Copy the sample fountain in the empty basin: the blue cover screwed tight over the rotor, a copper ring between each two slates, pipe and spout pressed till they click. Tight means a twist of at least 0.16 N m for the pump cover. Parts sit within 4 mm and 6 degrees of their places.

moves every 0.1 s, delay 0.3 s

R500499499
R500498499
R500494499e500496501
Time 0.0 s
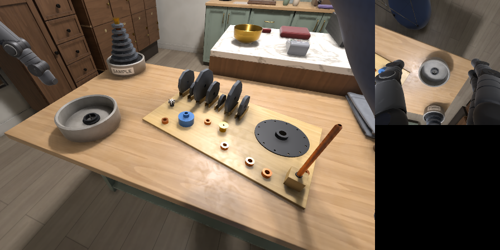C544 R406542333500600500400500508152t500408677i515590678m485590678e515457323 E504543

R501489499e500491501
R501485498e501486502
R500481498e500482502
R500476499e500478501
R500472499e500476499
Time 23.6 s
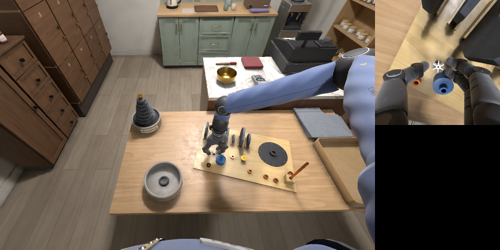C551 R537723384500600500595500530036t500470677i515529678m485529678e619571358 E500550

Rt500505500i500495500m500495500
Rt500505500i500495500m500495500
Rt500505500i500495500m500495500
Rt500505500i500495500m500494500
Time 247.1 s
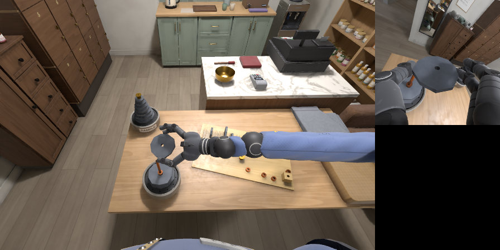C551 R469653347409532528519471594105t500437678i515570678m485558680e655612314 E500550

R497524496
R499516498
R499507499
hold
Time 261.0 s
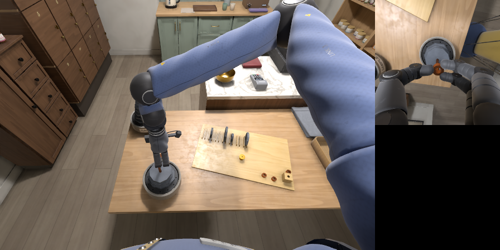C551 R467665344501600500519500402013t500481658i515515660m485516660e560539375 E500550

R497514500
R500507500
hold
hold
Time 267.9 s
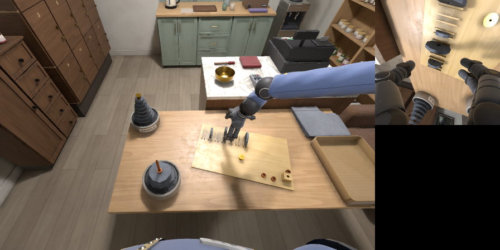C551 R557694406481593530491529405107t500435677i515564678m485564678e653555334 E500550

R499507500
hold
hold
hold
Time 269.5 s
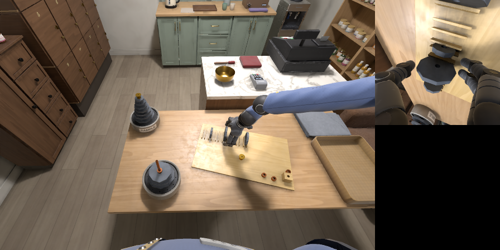C551 R559717411481593532489530405107t500435677i515564678m485564678e649569337 E500550

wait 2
Rt500515500m500489500
Rm500485500
Rm500486500
Rt500510500m500487500
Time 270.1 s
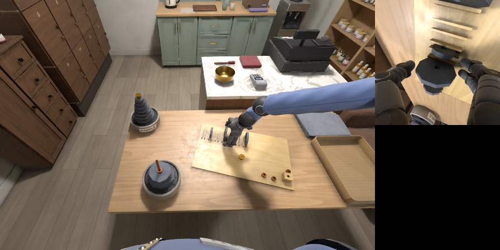C551 R560718411481593532489530405103t500438677i515564678m485562678e649569337 E500550

Rt500511499m500486499
hold
Rt500511499
hold
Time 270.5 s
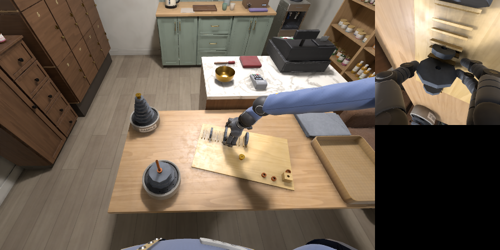C551 R560718411481593532489530405091t500446677i515564678m485554678e649569337 E500550

Rm500486499
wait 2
R499490499
R498480498500501500500
R495466497500503502500
R491458493499507505500e511483491
R481460486496515511500e515489487
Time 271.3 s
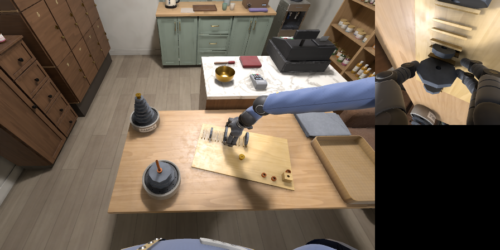C551 R559714411481593532489530405091t500446677i515564678m485555678e650567336 E500550

R472469478494523517500e515502484
R468477475493527520500e515512482
R466481475491528522500e515514482
R466483475490527522500
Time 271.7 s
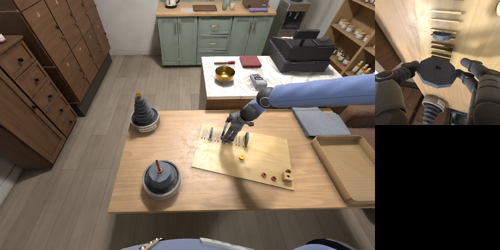C551 R552700406474591533465523409091t500446677i515564678m485555678e656564331 E500550

R467483475489526522500
R467482474488525522500
R467482474487525522500e510516484
R467482475486524522500e508515486
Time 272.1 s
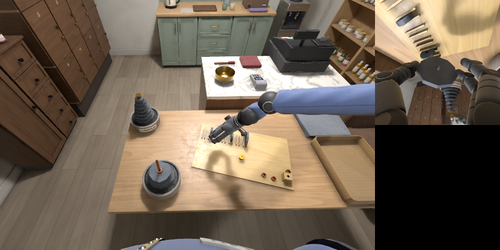C551 R538692396460585534429494430091t500446677i515564678m485555678e661569324 E500550

R466483475485523523500e508515486
R466484474484522522500e507516487
R466482474483522522500e505517488
R466482474481522522500e505517489
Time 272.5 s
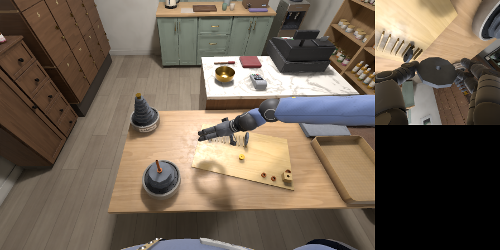C551 R524685386447578534416459464091t500446677i515564678m485555678e664576320 E500550

R467483475480521523500e504518489
R467483474479519523500e501519490
R467483474479518522500e501520490
R466483475478517522500e500520492
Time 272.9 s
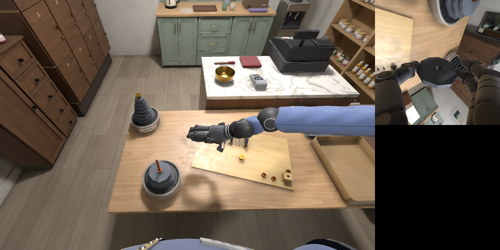C551 R509678376435568534429429506091t500446677i515564678m485555678e664582317 E500550

R466483475478517522500e498520494
R466483475476516521500e497522494
R467483474475514521500e495523494
R466483475475513521500e494524495
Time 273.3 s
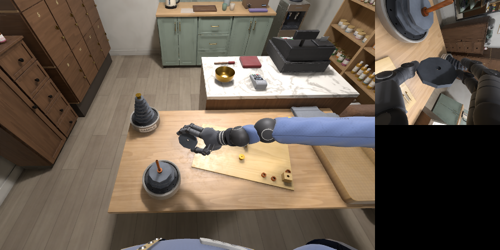C551 R495671366424556533461420546091t500446677i515564678m485555678e663591315 E500550

R466484474474513521500e492526496
R466483474474512521500e491526496
R466484474473510520500
R468486476474508519500
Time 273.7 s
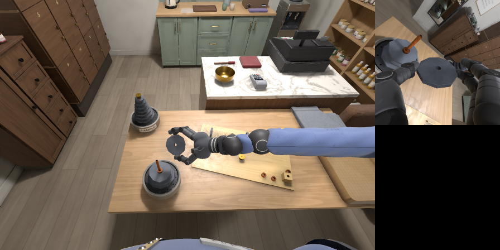C551 R479663354415542530500442581091t500446677i515564678m485555678e659601315 E500550

R471492478477507517500
R478505483482505513500
R486518488488503509500e492522493
R493520494494501505500e496514494
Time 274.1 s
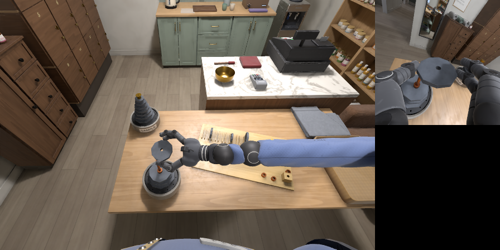C551 R468659346409531528520474594091t500446677i515564678m485555678e654613314 E500550

R497515498
R499507499
hold
hold
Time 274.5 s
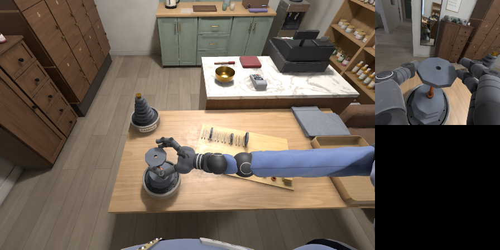C551 R464665343407526527524487596091t500446677i515564678m485555678e650621312 E500550

hold
R499499498
R500501497
R500503497
R500504498
R499504498
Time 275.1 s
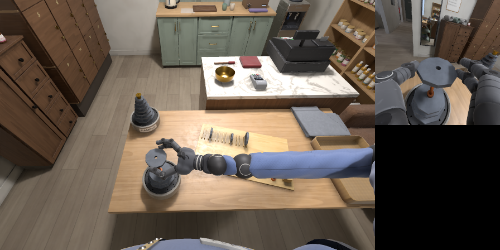C551 R464667343407526527524487596091t500446677i515564678m485555678e651621312 E500550

R499505498
R499505498
R499504499
R499504499
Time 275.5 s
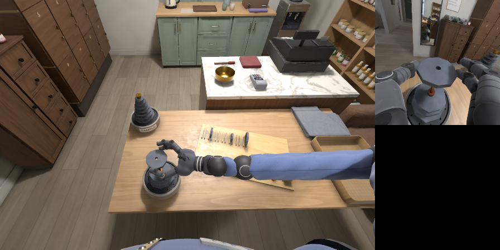C551 R465669343407526527524487596091t500446677i515564678m485555678e650622311 E500550

R499504499
R499503499
hold
hold
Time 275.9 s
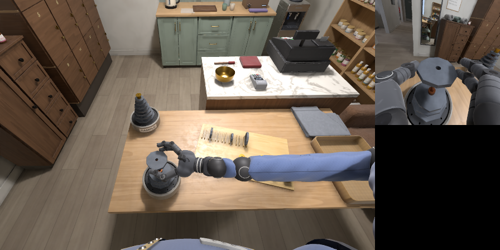C551 R465671342407526527524487596091t500446677i515564678m485555678e650624310 E500550

hold
R499506499
R499515499
R499526499e497509496
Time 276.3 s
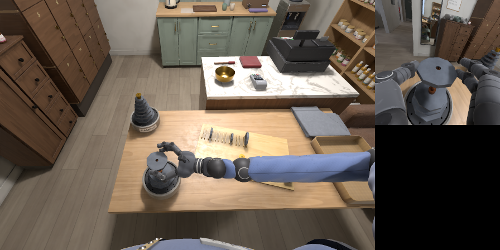C551 R465672342407526527524487596091t500446677i515564678m485555678e650624310 E500550

R499532498e495511496
R499533498e495511495
R499529499e495511494
R499522499e497508495
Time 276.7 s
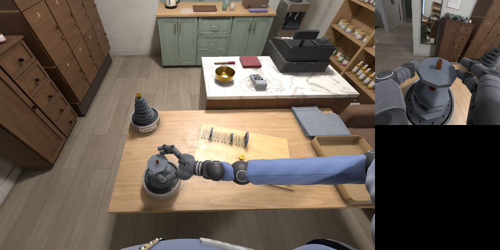C551 R464682342407526527524487596091t500446677i515564678m485555678e648628309 E500550

R499514498e498505497
R500506499
hold
hold
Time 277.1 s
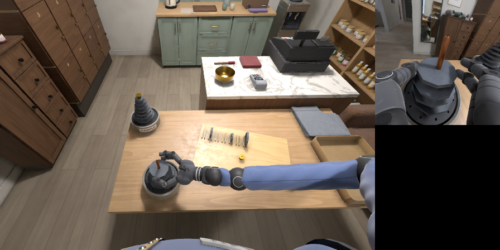C551 R464692343407526527524487596091t500446677i515564678m485555678e646632307 E500550

hold
Rt500486499m500511500
Rt500482498m500514499
Rt500482498m500515499
R499500499t500492499m500508499
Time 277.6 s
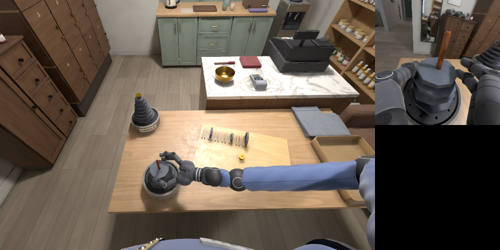C551 R465693342407526527524487596092t500445677i515564678m485555678e646632307 E500550

Rt500503501m500499500
Rt500507502
Rm500496501
hold
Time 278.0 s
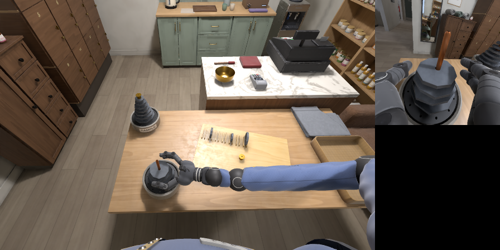C551 R465693343407526527524487596112t500431676i515564678m485567678e646632307 E500550

hold
R499491499t500501500i500497500m500496500
R500482499t500509500i500489500m500489500
R503470499501500498500m500489500
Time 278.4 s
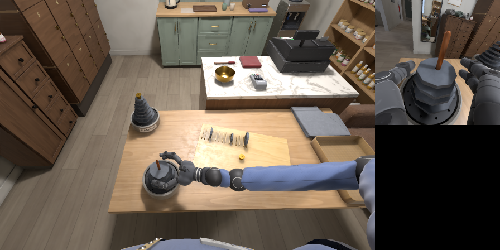C551 R465693342407526527524487596106t500435677i515564678m485565678e646632307 E500550

R509465500504499496500t500509500i500489500m500488500e516474506
R527475502510496489500t500506500i500488497m500488497
R546492503515493482500t500505500i500488493m500488493
R556505503517490479500t500505500i500488487m500488487e537449492
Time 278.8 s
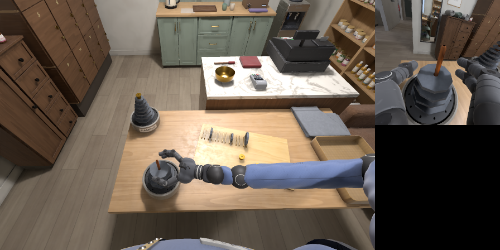C551 R467682342408528527524484596087t500444677i515554678m485554678e650626308 E500550

R558512503518488478500t500510493i500488485m500488485e533451490
R557515503517487478500t500511488i500489489m500489489e528455489
R556516503516486478500t500512485i500490494m500490494e525459488
R557516504516484478500t500511487i500492498m500492498e523460488
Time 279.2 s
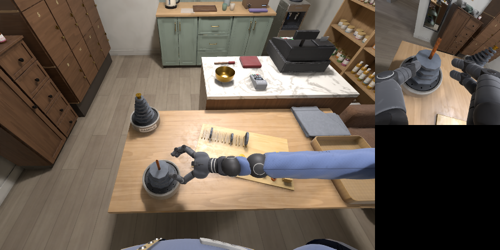C551 R491684344416549525500455589058t500454674i515535664m485535663e663607305 E500550

R558516504515483478500t500509492e520463488
R558516503514482478500t500506497e516467489
R557517503512482478500t500505500i500499500m500499500e514470491
R557517503511481479500t500504501e511473492
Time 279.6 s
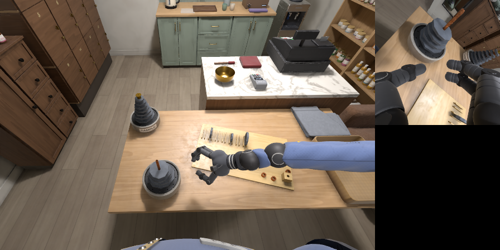C551 R513690345427565522470441575037t500467659i515526660m485526660e672592300 E500550

R558516504511479479500t500495503i500498499m500498499
R557516503509478479500t500502500i500501500m500500501
R557516504508478479500i500501500m500501500
R558517504507477479500i500501500m500501500e503484500
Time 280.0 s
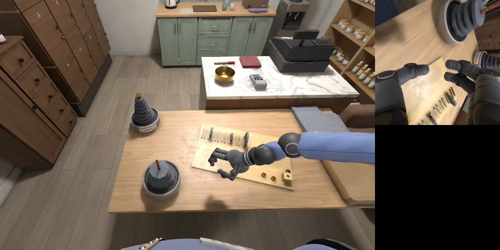C551 R538698346443580517435443551032t500470659i515525660m485525660e678581295 E500550

R557517503505477480500e501486503
R557517504504476481500e500488504
R557517503503475481500e499491505
R557516504502475481500e497492508
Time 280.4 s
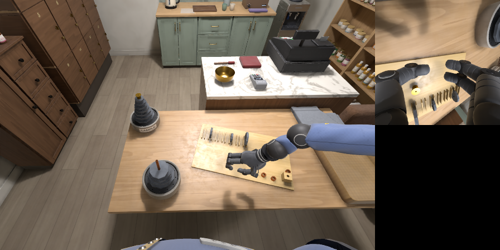C551 R562705348462592511410461520031t500473659i515526660m485526660e679574294 E500550

R556517503500476481500e497494510
R552515503499477483500e494497512
R546515502498479485500e494499512
R535517502498484488500e494502512
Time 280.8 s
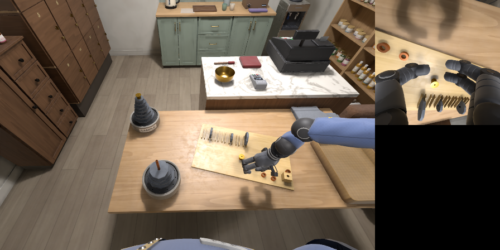C551 R587713349483598505402484485031t500473659i515526660m485526660e679571295 E500550

R523520500499489492500e493506511
R511518500499495495500
R503512500
R499506499500500499500
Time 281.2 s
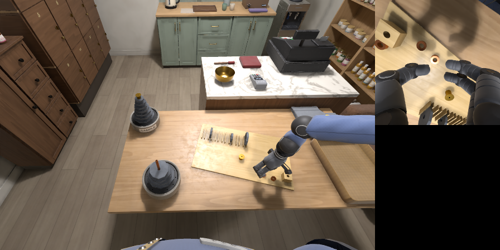C551 R602721350498600500408498462031t500473659i515526660m485526660e677571299 E500550

hold
hold
hold
R499500499
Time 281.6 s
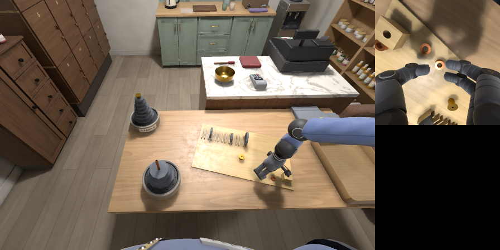C551 R604724350500600500408500461031t500473659i515526660m485526660e676573301 E500550

R498502498
R497504498
R497504498
R498503498
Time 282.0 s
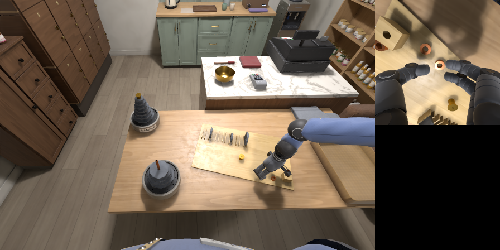C551 R603725350500600500408500461031t500473659i515526660m485526660e676573301 E500550

R499503498
R499504499
R499504500
R499504500
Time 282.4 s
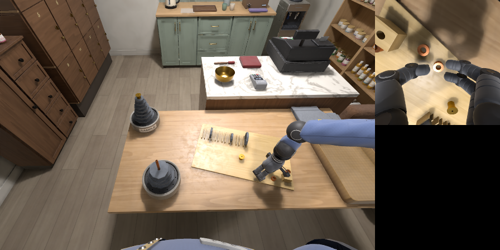C551 R603727349500600500408500461031t500473659i515526660m485526660e675574302 E500550

R499504499
R499504499
R499504499
R499504499
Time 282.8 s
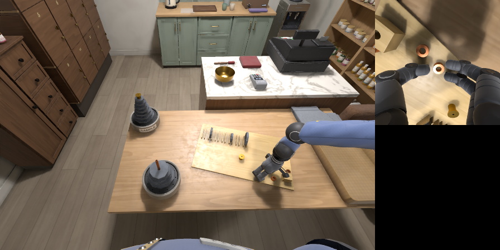C551 R603730349500600500408500461031t500473659i515526660m485526660e674576303 E500550

R499498499
Ri500500501m500500501
hold
hold
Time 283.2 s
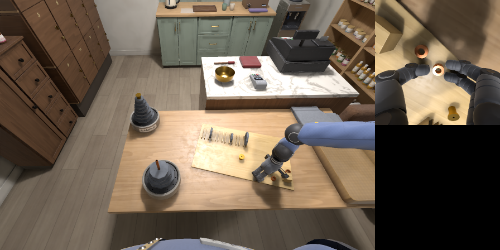C551 R603731349500600500408500461030t500473658i515526659m485525659e674576303 E500550

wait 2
Rt500501500i500499500m500499500
Rt500505500i500495500m500495500
hold
Rt500504500i500495500m500495500
Rt500503500i500495500m500495500
Ri500495500m500495500
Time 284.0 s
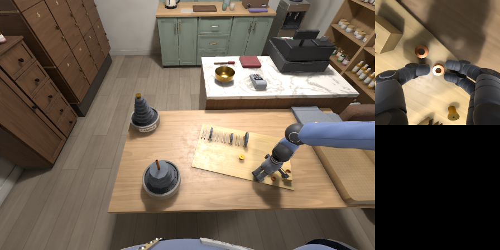C551 R603731349500600500408500461025t500475659i515523660m485523660e674576303 E500550

Rt500503500i500495500m500495500
R499499499t500504500i500495500m500495500
Rt500499500i500495500m500500499
Rt500500499i500500499m500499499
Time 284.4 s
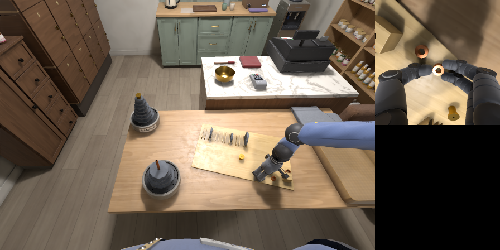C551 R603731349500600500408500461016t500479659i515518660m485518660e674576303 E500550

Rt500502498i500499498m500497498
Rt500505497i500498498m500496498
Rt500504498i500498499m500497499
Rt500503499m500497499
hold
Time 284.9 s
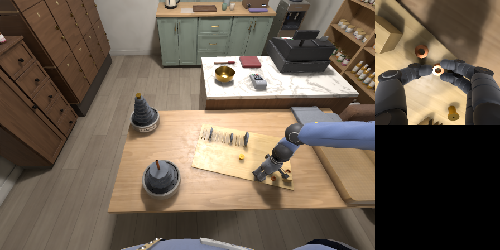C551 R603731349500600500408500461014t500479658i515515659m485517660e674576303 E500550

Rm500496499
hold
Rt500503499i500497499
R499494499
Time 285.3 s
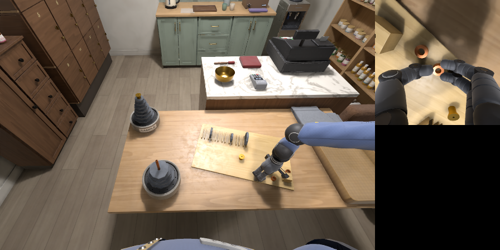C551 R603731349500600500408500461013t500480658i515515659m485516660e674576303 E500550

R499486499
R490478498500497500500m500496498
R475474497500492500500
R459473497500488499500t500504499e488495522
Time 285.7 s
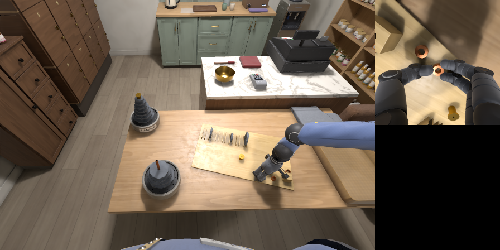C551 R603729349500600500408500461013t500480658i515515660m485516660e675575302 E500550

R448473498500486499500e482495532
R442473497500484500500e476496537
R441473496499483500500e473497539
R441473495499483500500e469496541
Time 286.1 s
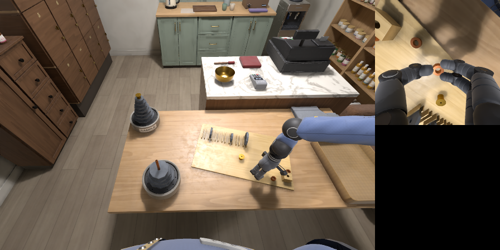C551 R588718349500600501415500447013t500480658i515515660m485516660e670573310 E500550

R441473495500483500500e465495542
R442473495500483499500
R442473496499483499500
R441473496499483500500e456493541
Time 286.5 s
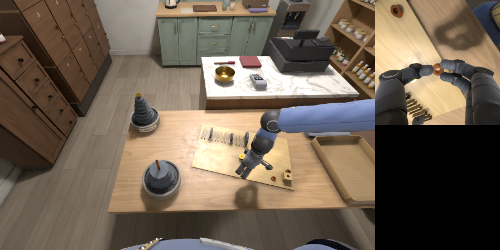C551 R564707347500600501431501428013t500480658i515515660m485516660e658571328 E500550

R440474496499483500500e452490541
R441473495500483500500e450490538
R442473495500484500500e448489535
R442473495499484500500e446488532
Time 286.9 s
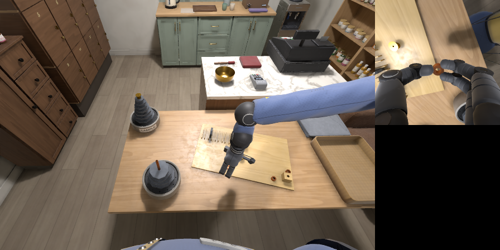C551 R543697346500600501449501414013t500480658i515515660m485516660e638568347 E500550

R441472495499483500500e445485530
R440473495500483500500e442486527
R441474495500483500500e444484524
R441473496500483500500
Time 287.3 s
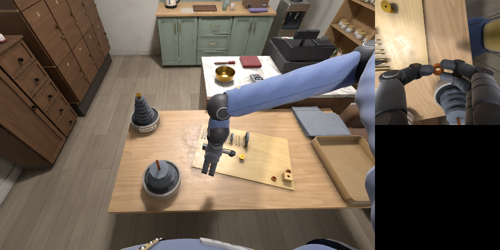C551 R519687345500600500471500404013t500480658i515515660m485516660e614562362 E500550

R442473496500483500500
R442472496500483500500
R442474495500483500500e444483510
R443475495500484500500e441468507
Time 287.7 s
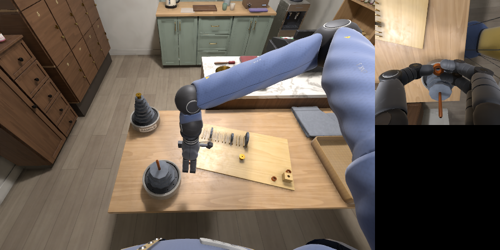C551 R495675344500600501496501400013t500480658i515515660m485516660e588554371 E500550

R447479495500485500500e439447502
R457492497500488500500e449454499
R472509497500492501500i500496498m500495497e470488499
R486517498499495501500e489510501
